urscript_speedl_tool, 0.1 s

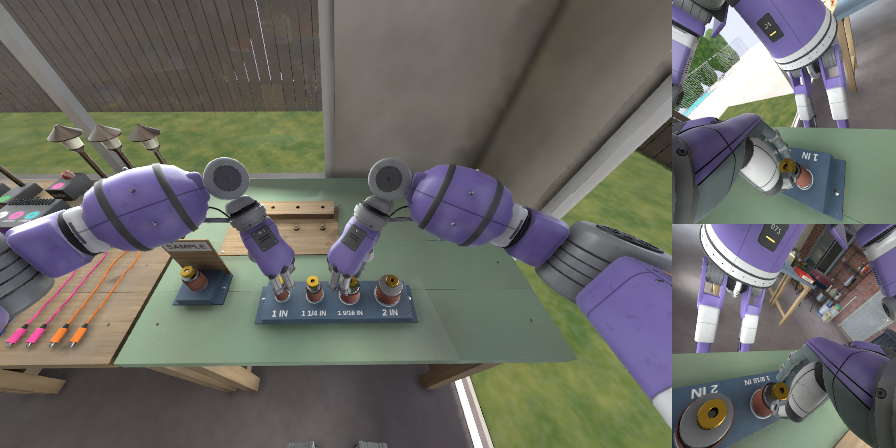R 31 428 228, -1 100 1, -69 0 -72, 27, tips 15 26 124, 24 68 125, 6 67 125, -10 41 62. L -124 429 227, 1 100 0, -70 0 72, 17, tips 16 -31 124, 24 -63 125, 6 -63 125, -10 -43 56. Base. Head 0 48. Camera 528, 0 74 67, 100 0 0

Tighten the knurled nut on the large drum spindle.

speedl(in_tool([0.001, 0.008, -0.002, -0.04, -0.04, -2.11]), a=5) # right
rq_move(204) # right
set_thumb([0.000, 0.020, 0.000]) # right
set_index([0.000, -0.030, 0.000]) # right
set_middle([0.000, -0.029, 0.000]) # right
set_ring([0.000, 0.000, 0.000]) # right
speedl(in_tool([0.002, -0.005, -0.002, -0.01, -0.05, 2.14]), a=5) # left
rq_move(249) # left
set_thumb([0.000, 0.000, 0.000]) # left
set_index([-0.001, -0.013, -0.007]) # left
set_middle([0.000, 0.000, 0.000]) # left
set_ring([0.000, 0.000, 0.000]) # left
set_base([0.000, 0.000, 0.00])
set_head([0.00, 0.00])
